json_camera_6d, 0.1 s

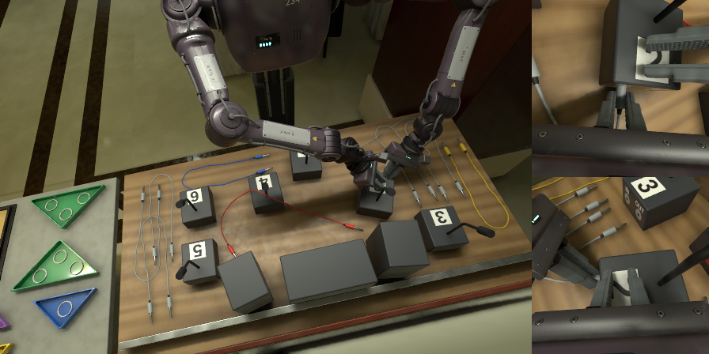R 379 23 966, 72 48 50, -27 86 -43, 20. L 414 0 1022, -36 72 59, -93 -34 -16, 13. Base. Camera 976, -9 -46 -88
{"right": {"position": [0.379, 0.023, 0.966], "rotation": [0.636, -0.176, -0.751, -0.274, 0.859, -0.433], "gripper": 0.020}, "left": {"position": [0.414, 0.000, 1.022], "rotation": [-0.087, 0.601, -0.795, -0.927, -0.341, -0.157], "gripper": 0.013}, "base": [0.000, 0.000, 0.000]}

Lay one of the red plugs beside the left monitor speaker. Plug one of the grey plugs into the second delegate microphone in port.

{"right": {"position": [0.384, 0.025, 0.987], "rotation": [0.655, -0.165, -0.737, -0.262, 0.866, -0.427], "gripper": 0.022}, "left": {"position": [0.411, 0.019, 1.011], "rotation": [-0.083, 0.568, -0.819, -0.925, -0.350, -0.149], "gripper": 0.000}, "base": [0.000, 0.000, 0.000]}
